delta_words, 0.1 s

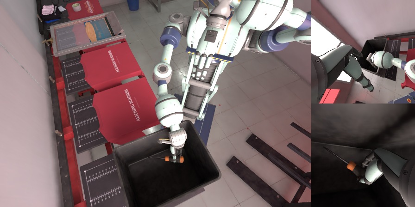R 85 919 237, 0 78 -63, 15 62 77, 26, tips 15 23 124, 21 65 126, 4 64 125, -12 62 122. L 155 462 466, 0 100 0, 36 0 93, 96, tips 15 12 123, 21 -106 124, 4 -106 125, -13 -107 122. Camera 1067, -2 84 54, 100 2 0

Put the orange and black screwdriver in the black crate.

R right 3 down 14 away 2 tipaway 0 close 15t500523493i499486496m500495498r501496499 L right 0 tipaway 0
